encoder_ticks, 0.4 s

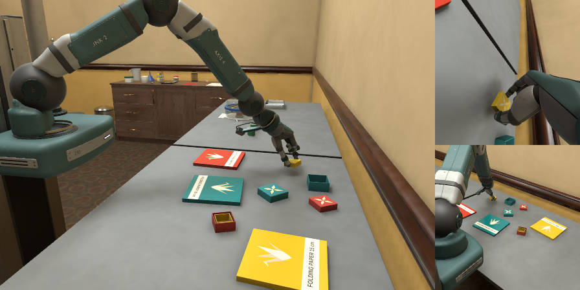R joints -28 51 90 -7 -41, 667 310 822, 41 -23 -88, 51 86 2, 23, tips 15 19 125, 15 71 125, 6 43 72. Torso joints 597. Camera 598 -638 1175, -17 93 -31, 98 18 0
1731,2627,3077,1963,1585,23,15,19,125,15,71,125,6,43,72,597

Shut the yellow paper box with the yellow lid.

1781,2510,3244,1925,1602,21,15,21,125,15,70,126,6,43,72,596
